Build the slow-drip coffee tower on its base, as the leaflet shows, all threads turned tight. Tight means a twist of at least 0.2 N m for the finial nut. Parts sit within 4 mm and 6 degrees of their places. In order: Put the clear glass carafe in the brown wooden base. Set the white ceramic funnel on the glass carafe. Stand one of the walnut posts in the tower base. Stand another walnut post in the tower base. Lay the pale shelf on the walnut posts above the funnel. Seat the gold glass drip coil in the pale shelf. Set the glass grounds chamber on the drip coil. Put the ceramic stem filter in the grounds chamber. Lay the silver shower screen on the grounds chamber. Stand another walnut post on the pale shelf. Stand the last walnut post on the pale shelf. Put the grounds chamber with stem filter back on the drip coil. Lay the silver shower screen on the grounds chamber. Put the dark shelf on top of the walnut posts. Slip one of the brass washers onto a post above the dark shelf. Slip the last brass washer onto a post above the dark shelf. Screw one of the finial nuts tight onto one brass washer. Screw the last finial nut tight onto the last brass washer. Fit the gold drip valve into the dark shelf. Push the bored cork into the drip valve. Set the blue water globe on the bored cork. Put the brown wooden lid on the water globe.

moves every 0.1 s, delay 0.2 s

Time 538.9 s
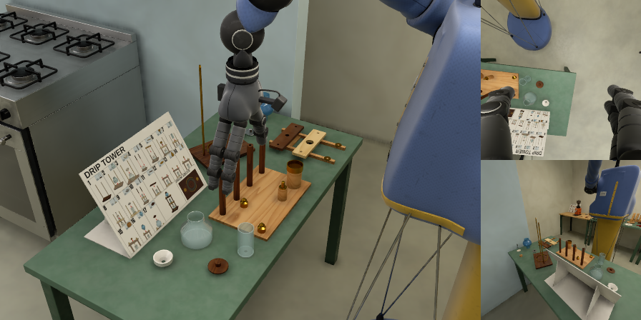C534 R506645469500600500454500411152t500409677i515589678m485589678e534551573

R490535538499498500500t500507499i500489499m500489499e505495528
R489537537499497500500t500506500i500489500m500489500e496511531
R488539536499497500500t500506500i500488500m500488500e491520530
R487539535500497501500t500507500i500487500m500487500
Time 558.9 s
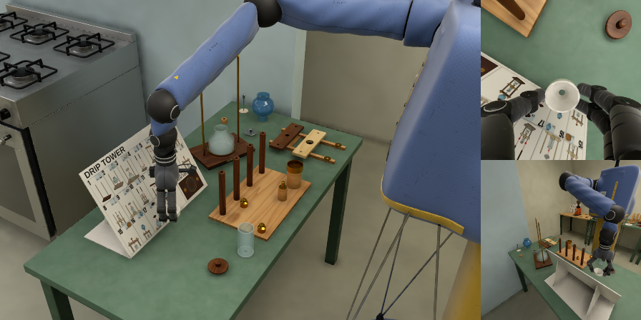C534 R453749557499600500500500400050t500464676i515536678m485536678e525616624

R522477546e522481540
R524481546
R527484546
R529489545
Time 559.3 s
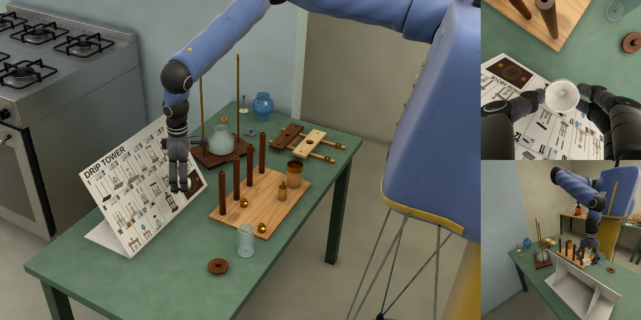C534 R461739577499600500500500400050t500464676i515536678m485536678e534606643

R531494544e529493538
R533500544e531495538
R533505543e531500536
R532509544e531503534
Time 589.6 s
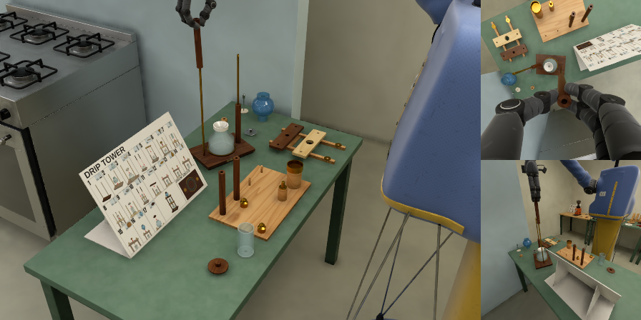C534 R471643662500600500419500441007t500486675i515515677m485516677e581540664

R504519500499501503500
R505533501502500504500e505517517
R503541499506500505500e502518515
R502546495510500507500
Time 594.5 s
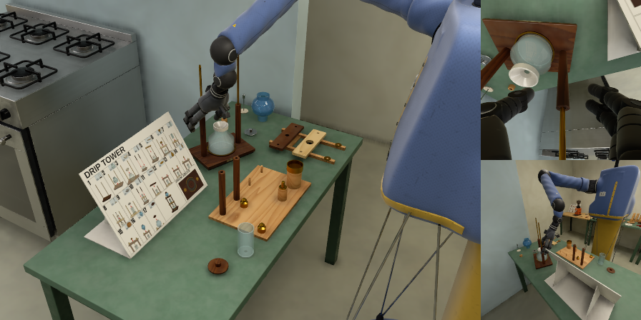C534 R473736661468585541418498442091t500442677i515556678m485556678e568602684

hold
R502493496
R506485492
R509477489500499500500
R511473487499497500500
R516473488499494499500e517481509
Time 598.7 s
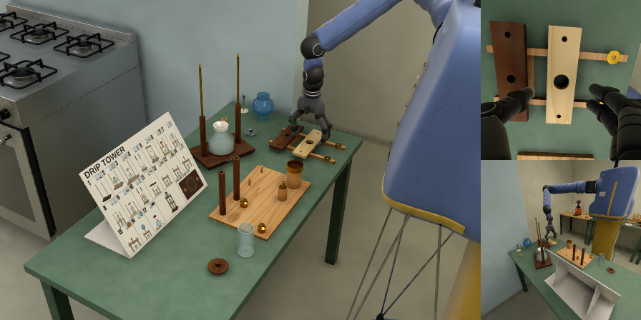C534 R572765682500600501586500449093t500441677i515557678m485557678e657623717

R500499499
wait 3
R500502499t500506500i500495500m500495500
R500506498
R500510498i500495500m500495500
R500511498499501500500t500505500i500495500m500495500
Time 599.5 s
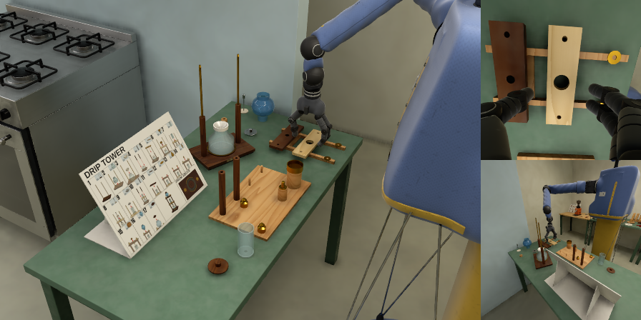C534 R572766682500600501586500449089t500444677i515555678m485555678e656623717

R501511499t500505500i500495500m500495500
R501510499500500501500i500495500m500495500
R500507498t500505500i500495500m500495500
R500504498t500505500i500495500m500495500
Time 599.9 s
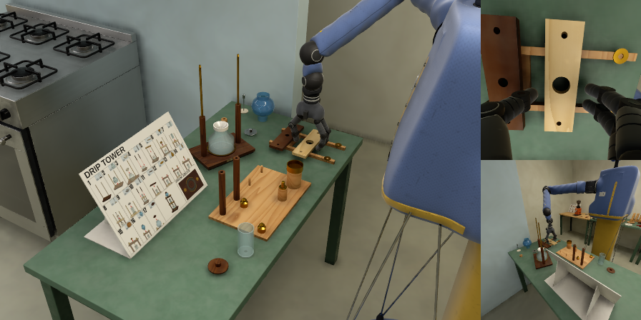C534 R572771682500600500586499448077t500450677i515549678m485549678e655625716

R500502499t500505500i500495500m500495500
Rt500505500i500495500m500495500
Rt500505500i500495500m500495500
Rt500505500i500495500m500495500
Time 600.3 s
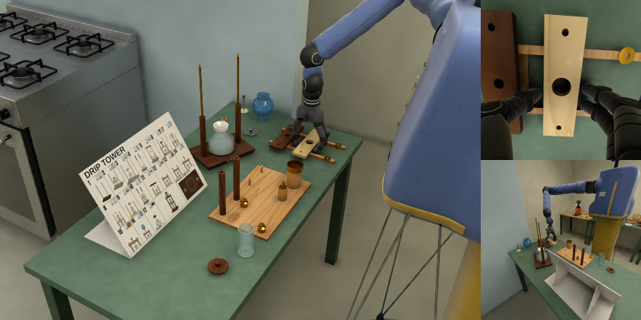C534 R572774682500600500586500448066t500455677i515544678m485544678e654627716

Rt500505500i500495500m500495500
Rt500505500i500495500m500495500
Rt500500499i500495500m500499500
Rt500504499i500497499m500497499
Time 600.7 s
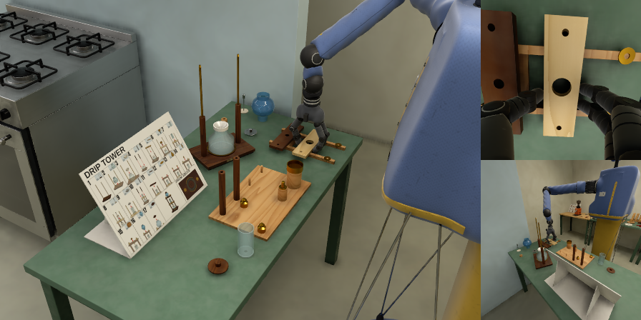C534 R572774682500600500586500448056t500461677i515539678m485539678e654627716

Rt500512497i500492498m500491498
Rt500520495i500487497m500486497
Rt500521495i500486497m500485497
Ri500485497m500484497
Rt500520495i500484497
hold
R500496499
R500488499
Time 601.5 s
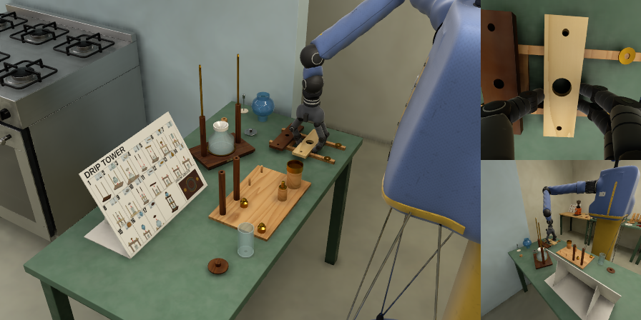C534 R572774682500600500586500448052t500463676i515537678m485537678e654627716

R498477498
R490466495500502499500e497485501
R480459492500503499500
R471457488500503499500
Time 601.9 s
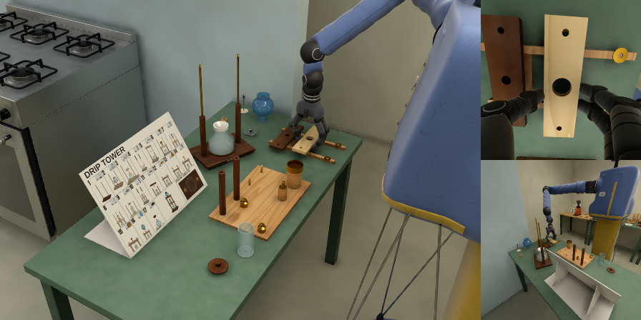C534 R571768681499600500585500448052t500463676i515537678m485537678e656625716

R468458485501504500500
R468458484501504500500e473484498
R470458484500505499500e473480498
R470457484500505499500
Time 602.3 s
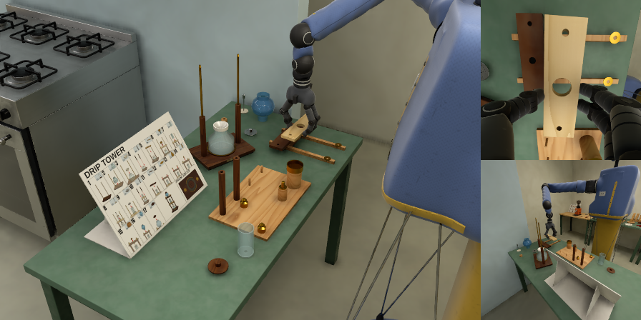C534 R559750677499600501582501443052t500463676i515537678m485537678e649618716

R470457484500505499500
R471457485500505499500
R471456486500505500500e475480494
R471456487500505500500e477478494
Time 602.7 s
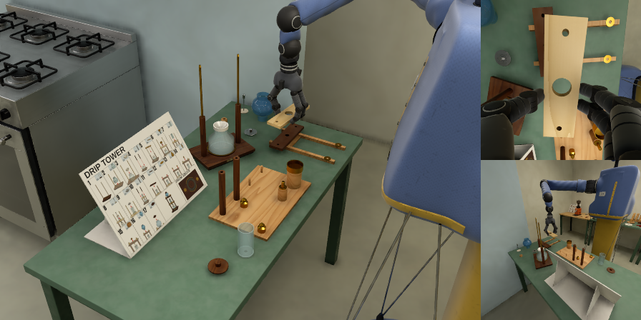C534 R546732670500600500578500437052t500463676i515537678m485537678e637610715

R470456488500506500500e475478492
R470456489500506499500
R469456490500505499500
R470457491500505500500e477471489
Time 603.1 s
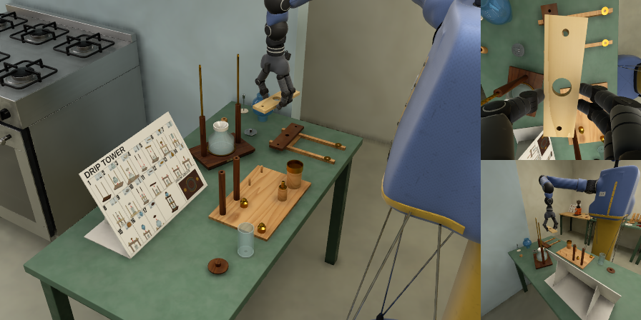C534 R534714665500600500572500431052t500463676i515537678m485537678e627600712

R470458493500505500500e476456484
R469458494501505500500e474445478
R467458496501505500500e475449476
R465458498500505500500e477461478
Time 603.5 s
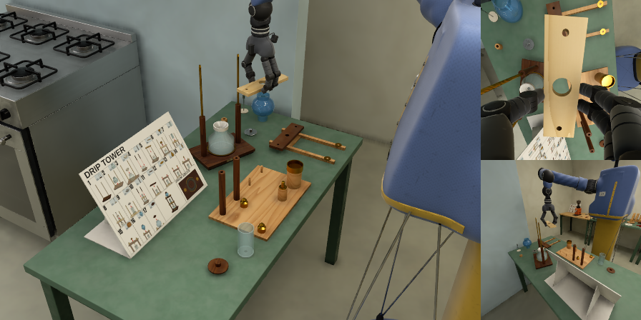C534 R522699663500600500568500427052t500463676i515537678m485537678e616586707

R464460500500505500500e476463476
R463465503500504500500e474469476
R463469505501503500500e474480479
R470480505501503500500e478493486
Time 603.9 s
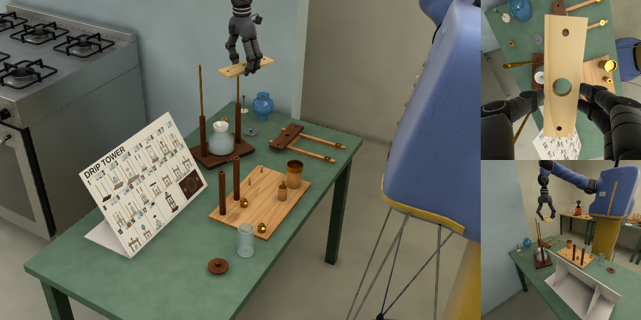C534 R505680662501600500561500421052t500463676i515537678m485537678e605567696

R479490504e484500491
R489496502e491502496
Re497502499
hold
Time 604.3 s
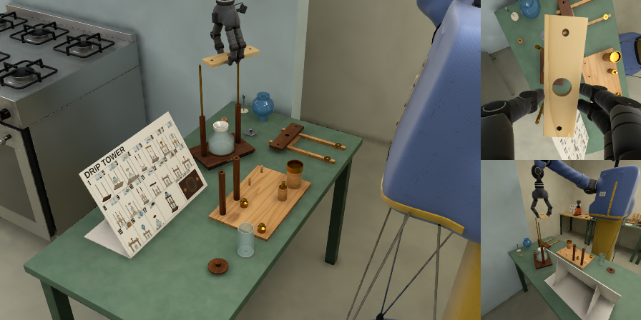C534 R493673665501600500559499419052t500463676i515537678m485537678e596561689

hold
hold
hold
hold
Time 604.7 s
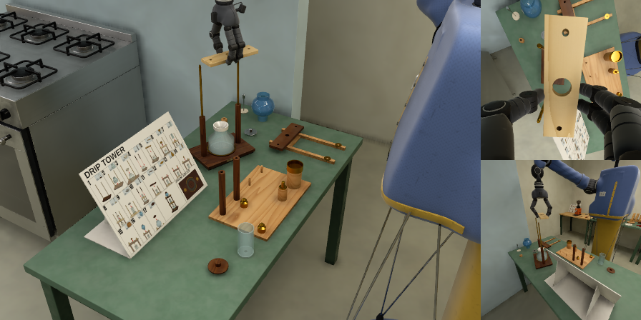C534 R493673665501600500559500419052t500463676i515537678m485537678e596561688

R500499498
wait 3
R494499503500501500500
R488500508
R484501511
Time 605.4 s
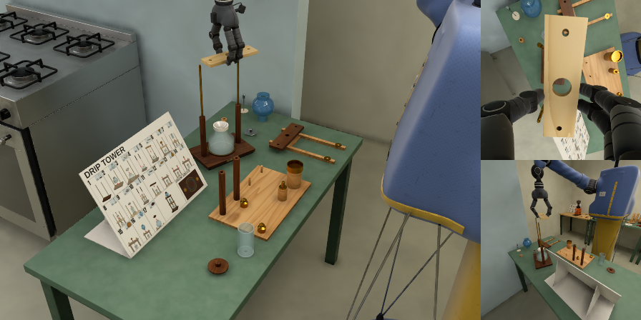C534 R493673665501600500559500419052t500463676i515537678m485537678e595561688

R483501512501501501500
R486503510
R490505506
R495504502
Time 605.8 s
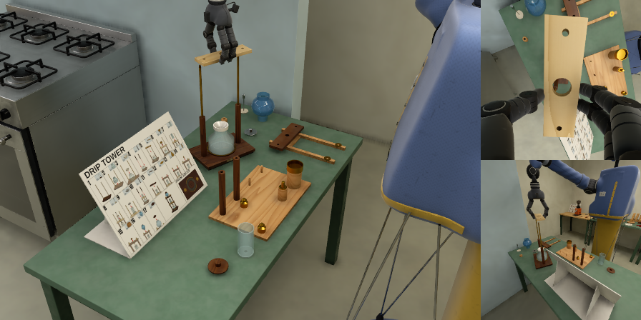C534 R486674670501600500558500418052t500463676i515537678m485537678e591562687

hold
hold
hold
hold
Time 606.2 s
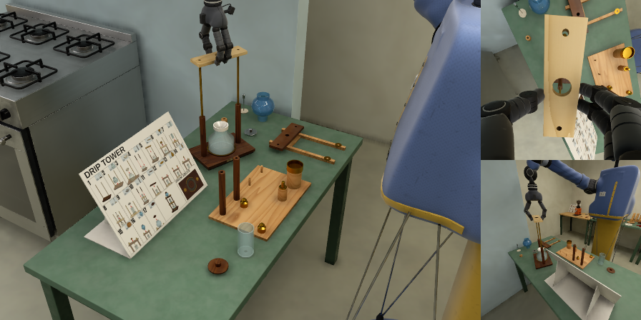C534 R483676672500600501558500418052t500463676i515537678m485537678e589564686

hold
R500500499
R500502499500499500500
R501504498
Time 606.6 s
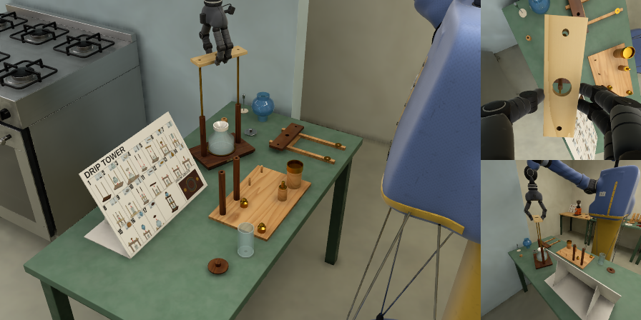C534 R483676672500600501558501418052t500463676i515537678m485537678e589564686

R501503498
R501503498
R500502498e496501498
R500501498e496501498
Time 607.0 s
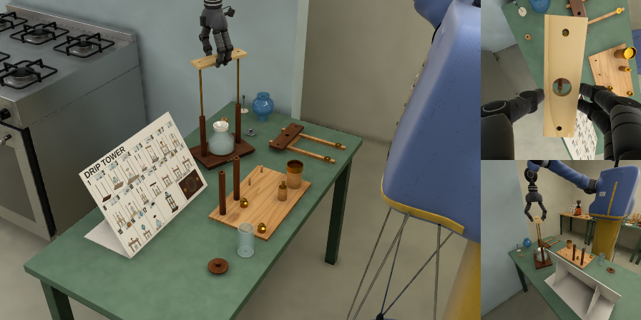C534 R483679672500600501558501419052t500463676i515537678m485537678e588565686

hold
R501499499
hold
hold
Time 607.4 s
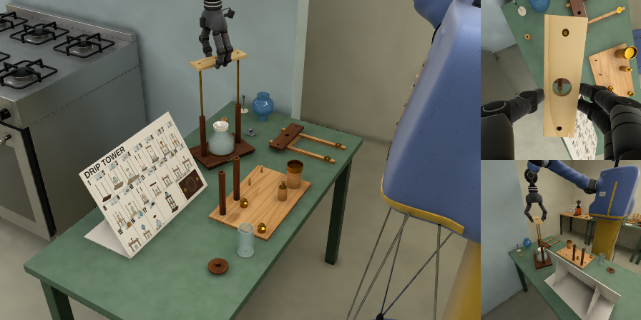C534 R483680671500600501558501419052t500463676i515537678m485537678e588565686

hold
R501501498501500500500
R501506499
R500513499
R500519499
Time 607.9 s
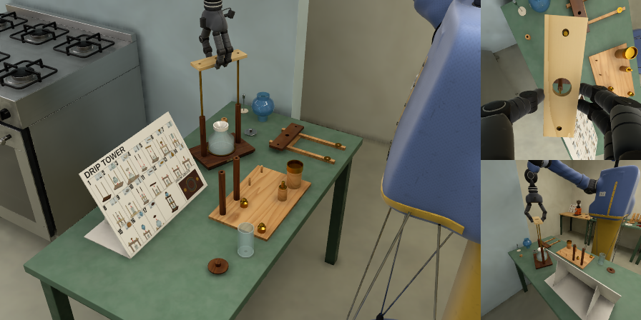C534 R483680672500600501558501419052t500463676i515537678m485537678e588565686

R501527499
R501533499
R501535499e491521503
R501536499e490521502
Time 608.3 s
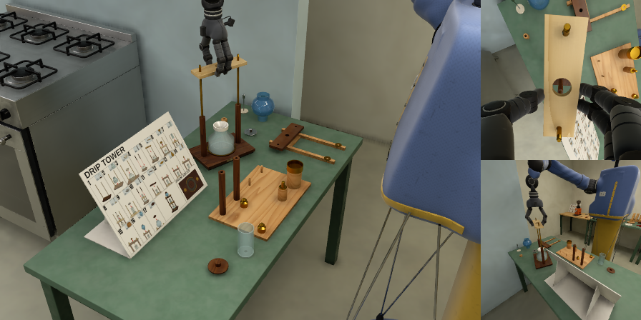C534 R483689672500600501558501419052t500463676i515537678m485537678e586570687

R501536498
R501536498
R501536499
R501535499
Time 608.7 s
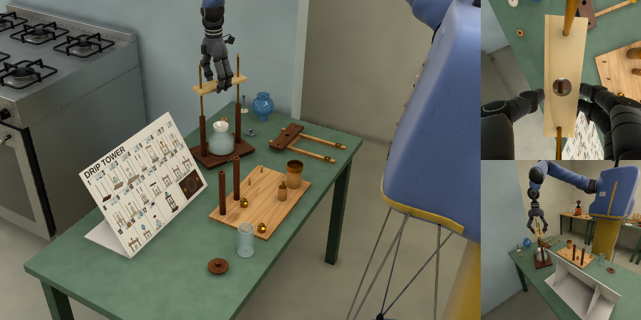C534 R483705672500600501558501419052t500463676i515538678m485538678e583578689

R501532499
R501528499
R501520499e496523503
R501512498e498523504
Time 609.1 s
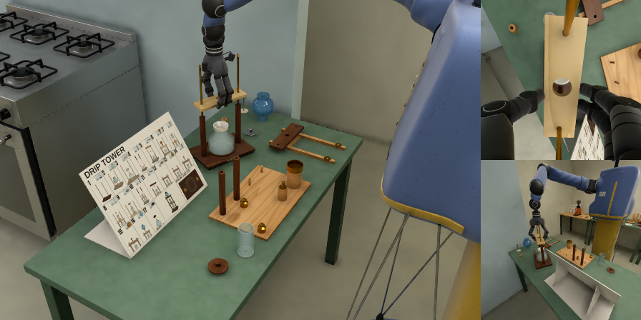C534 R483721672500600501558501419052t500463676i515538678m485538678e580588690

R501507499
R501506499
R501503499
hold
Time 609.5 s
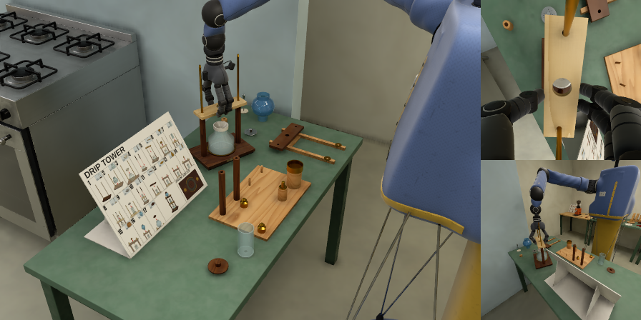C534 R483728672500600501558501419052t500463676i515538678m485538678e580595691

hold
Rt500509498i500491498m500491498
Rt500501500i500499500m500499500
Rt500499500i500502500m500501500
Rt500498500i500503500m500503500
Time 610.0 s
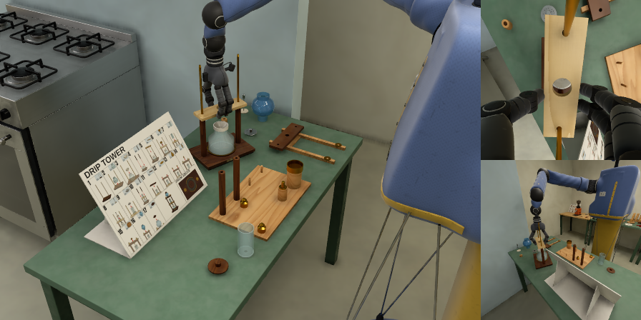C534 R483729672500600501558501419053t500462676i515538678m485538678e580596691

Rt500497500i500504500m500504500
Rt500492500i500507500m500508500
Rt500483500i500515500m500515500
hold
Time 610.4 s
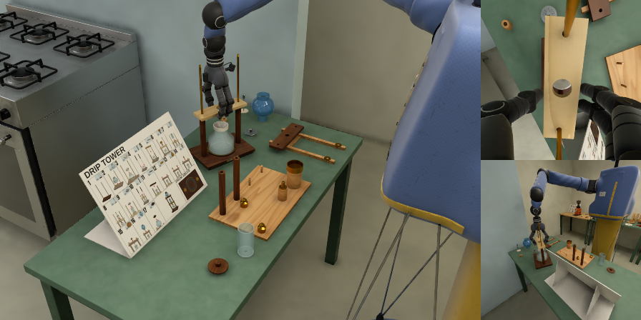C534 R484729672500600501558501419059t500459676i515541678m485541678e580596691

R500498498t500490500
hold
hold
hold
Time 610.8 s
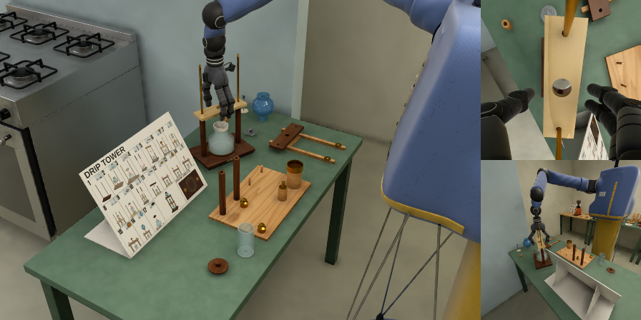C534 R483729672500600501558501419089t500444676i515555678m485555678e580596691

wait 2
R501493499
R500483499
R501476496
R503475493
R509479485500500499500
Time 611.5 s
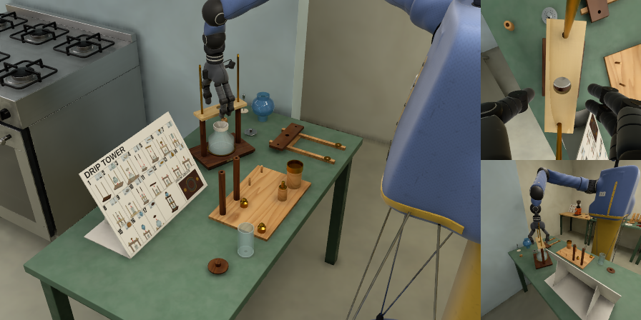C534 R483725672500600501558501419089t500444676i515555678m485555678e581595691

R516486473
R523494464500499499500e505495502
R528502459500497500500e506498503
R532507458500497500500
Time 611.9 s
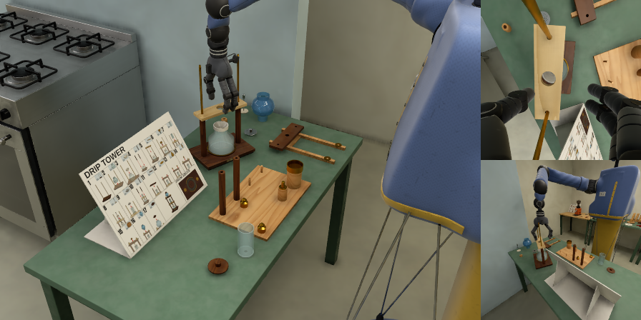C534 R488718664500600501558501419089t500444676i515555678m485555678e583590692

R534511459500498499500
R535513462
R537516463499501499500e505512506
R538517465499504500500e506512506
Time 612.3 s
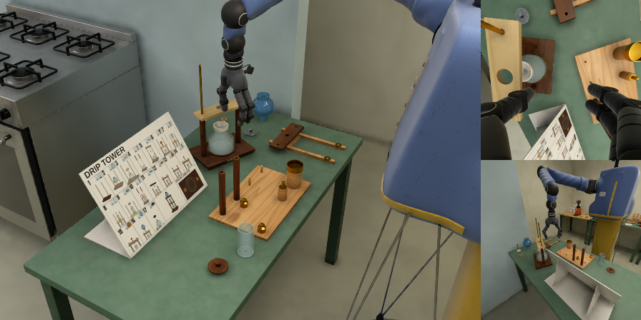C534 R502722647500600502561502421089t500444676i515555678m485555678e586590694

R538517467499506500500e506513506
R540518470499508499500e506517507
R542519472499509499500e507518507
R543519475499510500500e509518507
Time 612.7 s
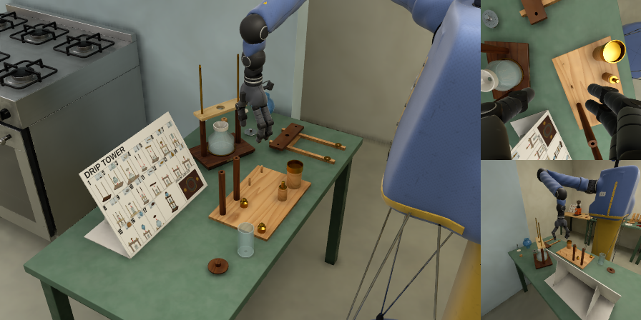C534 R518729633500600502556501417089t500444676i515555678m485555678e588594696

R545520477499510500500e510519508
R546518481499509500500e513520509
R546518486500508499500e514518510
R540518491500507499500e514518509
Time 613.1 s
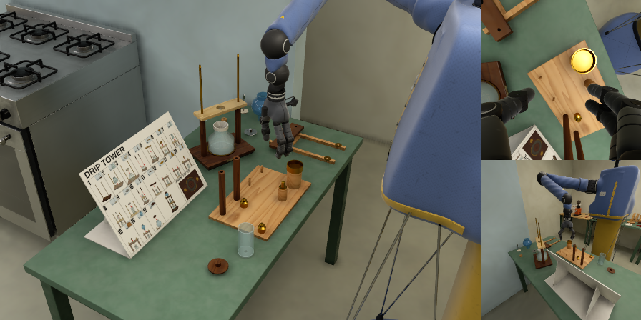C534 R537738623500600501543501410089t500444676i515555678m485555678e591601699

R529514495499505500500
R518511497
R507504499
R502500499
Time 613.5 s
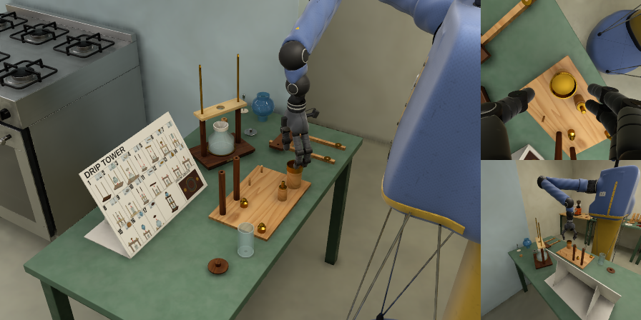C534 R552746620500600500535500406089t500444676i515555678m485555678e596608702

hold
hold
hold
hold
R500499500
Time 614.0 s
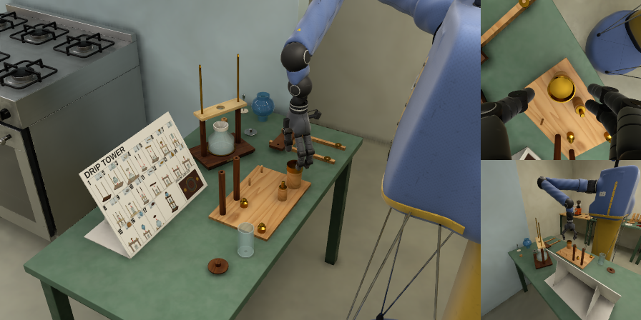C534 R553746620500600500535500406089t500444676i515555678m485555678e597609703

hold
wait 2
R500502498t500505500i500495500m500495500
R500507497501500500500
R500511498t500505500
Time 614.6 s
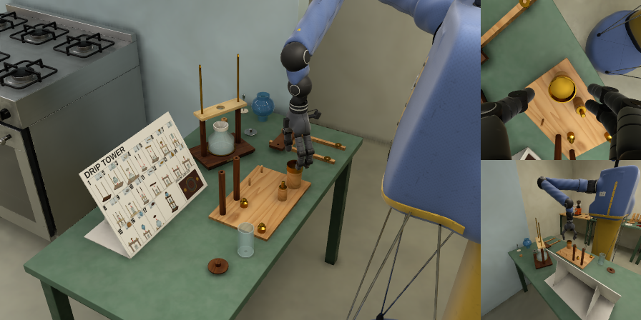C534 R553746621500600500535500406089t500444676i515555678m485555678e598609703

R500512498t500505500i500495500m500495500
R500512498t500505500i500495500m500495500
R501511499t500505500i500495500m500495500
R501508499t500505500i500495500m500495500
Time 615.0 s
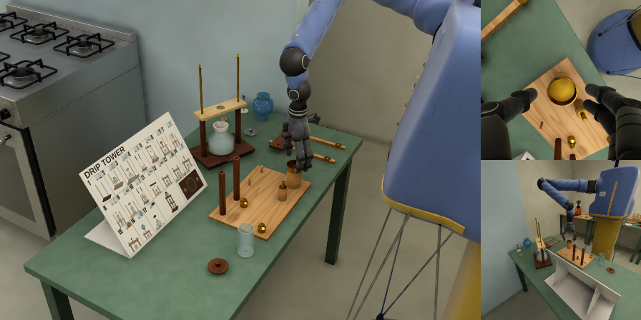C534 R552751620500600501535500406079t500449676i515550678m485550678e596613702

R500505499t500505500i500495500m500495500e502504501
Rt500505500i500495500m500495500e502500501
Rt500505500i500495500m500495500
Rt500505500i500495500m500495500
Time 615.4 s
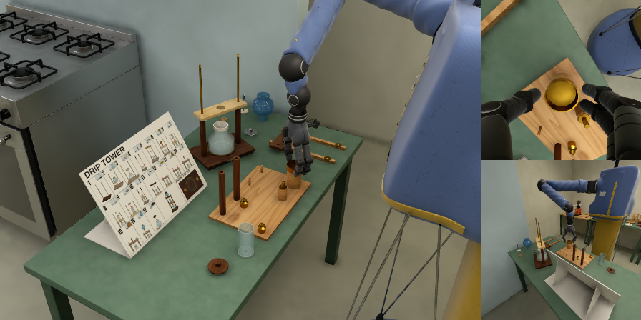C534 R553755620500600501535500406067t500455676i515544678m485544678e595616702

Rt500505500i500495500m500495500
Rt500505500i500495500m500495500
Rt500505500i500494500m500495500
Rt500501500i500499500m500494500
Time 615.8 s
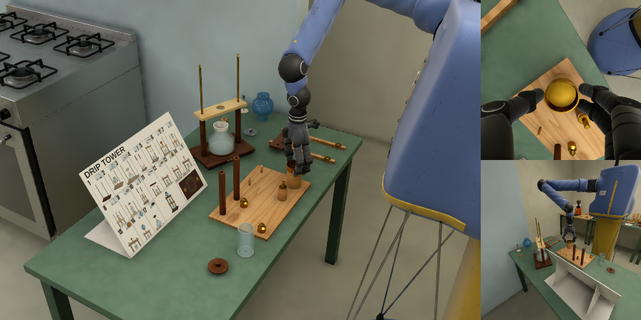C534 R553755620500600501535500406056t500461677i515539678m485539678e595616702

Rt500502499i500498499m500498499
Rt500506499i500495499m500496499
Rt500511497i500492498m500494498
hold
Rt500511497i500492498m500492498
Rt500510498
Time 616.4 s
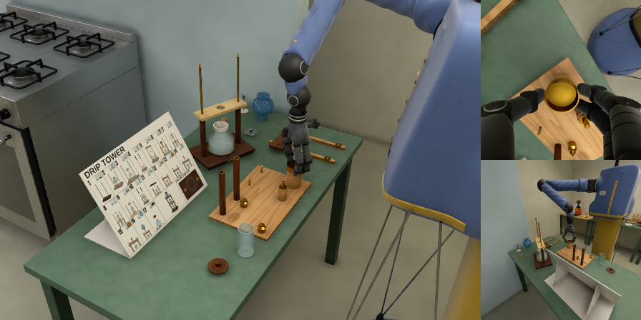C534 R552755620500600501535500406050t500464676i515536678m485536678e595615702

hold
R501497498
R501487499
R500475499
R500464498
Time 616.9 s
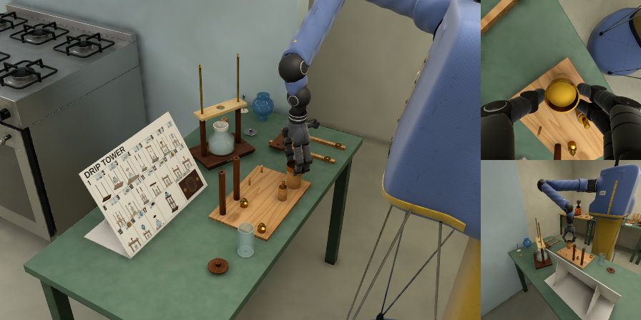C534 R553755620500600501535500406049t500464676i515536678m485535678e595615702

R499456499
R496455502500501500500
R490458507500502500500e514471502
R479461515500504499500e513472501
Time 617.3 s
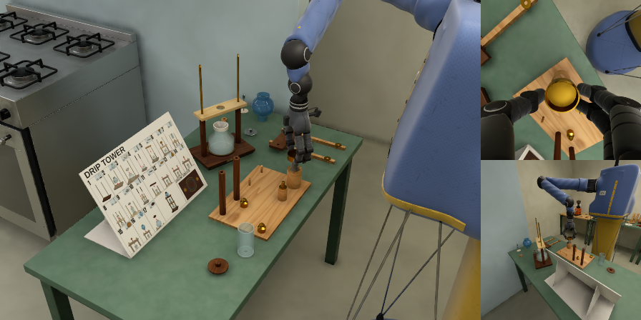C534 R552741620500600500535501406049t500464676i515536678m485535678e598607703

R469465523500505499500e512475500
R462468527500506499500
R459472527500506500500
R457475527500507500500
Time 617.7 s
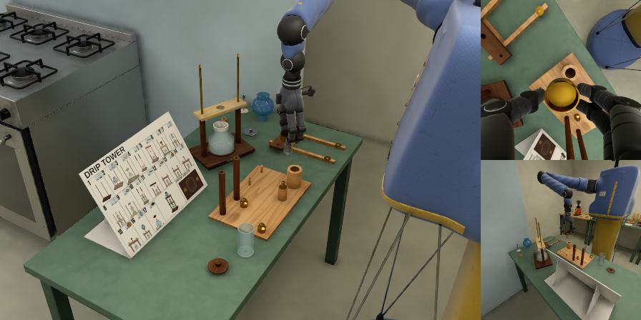C534 R544725626500600500530500405049t500464676i515536678m485535678e603595704

R457477527501507500500e493489495
R456477526501507500500e489488493
R455478525501507501500e487490492
R456481526501507501500e487492492
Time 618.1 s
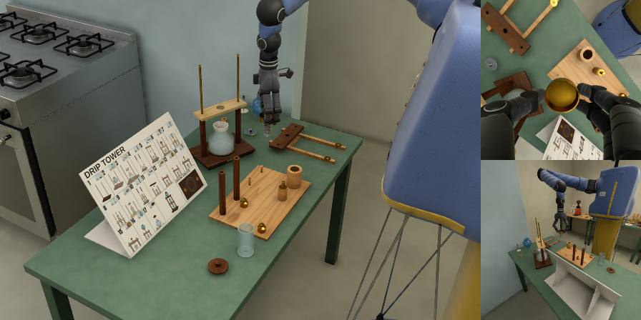C534 R526715639501600499521499402049t500464676i515536678m485535678e602589702

R457482529501507501500
R459483533501507501500
R461485537501507501500
R465489540501506501500e487499493
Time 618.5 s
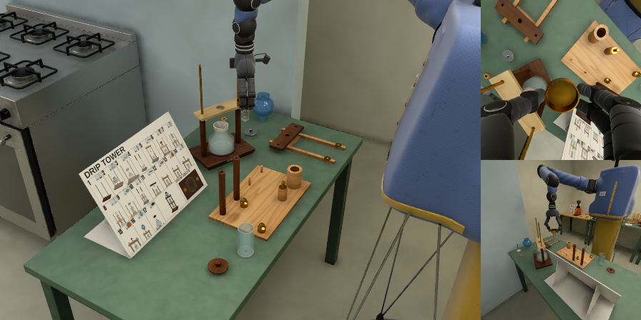C534 R507707651500600499511499401049t500464676i515536678m485535678e596585698

R470493540501505501500e487500493
R478498533501504501500e489504495
R486502522e491507497
R494502511e495505499
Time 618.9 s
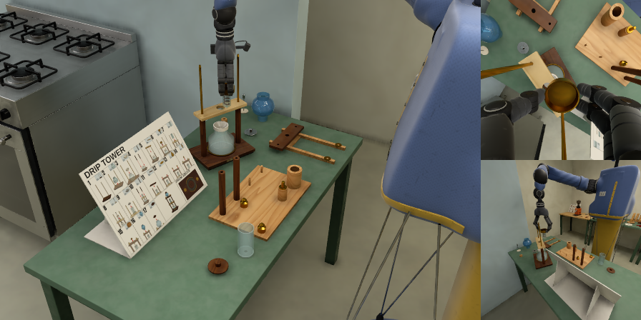C534 R491703668500600499502499400049t500464676i515536678m485535678e591584695

R499500503
hold
hold
hold
